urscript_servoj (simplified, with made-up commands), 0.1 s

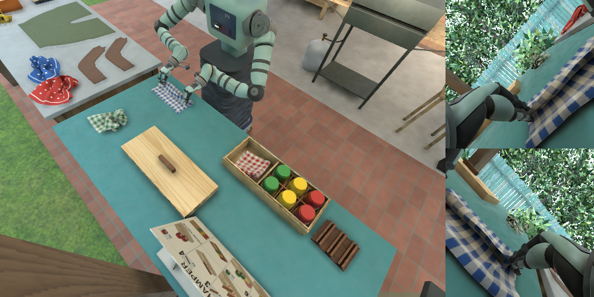R joints 37 45 -63 125 11 -96 112, 465 -128 812, 44 0 -90, 90 0 44, 0, tips 11 36 105, 21 39 105, 2 43 107. L joints 43 37 -67 120 14 -103 116, 470 79 811, 44 0 -90, -90 0 -44, 0, tips 14 -34 106, 22 -41 105, 4 -39 105. Torso joints 220. Base. Camera 1006 773 1646, -45 -33 -83, -68 73 7
right: servoj([0.6530, 0.7910, -1.1040, 2.1768, 0.1941, -1.6819, 1.9582])
right: rq_move(255)
right: set_thumb([0.011, 0.036, 0.105])
right: set_index([0.021, 0.039, 0.105])
right: set_middle([0.002, 0.043, 0.107])
left: servoj([0.7469, 0.6477, -1.1772, 2.0917, 0.2375, -1.7979, 2.0225])
left: rq_move(255)
left: set_thumb([0.014, -0.034, 0.106])
left: set_index([0.022, -0.041, 0.105])
left: set_middle([0.004, -0.039, 0.105])
set_torso([0.220])
set_base([0.000, 0.000, 0.0000])

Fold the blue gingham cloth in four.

right: servoj([0.6512, 0.7861, -1.1151, 2.1559, 0.1666, -1.6628, 1.9636])
right: set_thumb([0.014, 0.054, 0.099])
right: set_index([0.017, 0.031, 0.101])
right: set_middle([0.003, 0.036, 0.103])
left: servoj([0.7480, 0.6445, -1.1846, 2.0726, 0.2223, -1.7807, 2.0249])
left: set_thumb([0.014, -0.053, 0.099])
left: set_index([0.017, -0.030, 0.101])
left: set_middle([0.004, -0.035, 0.103])
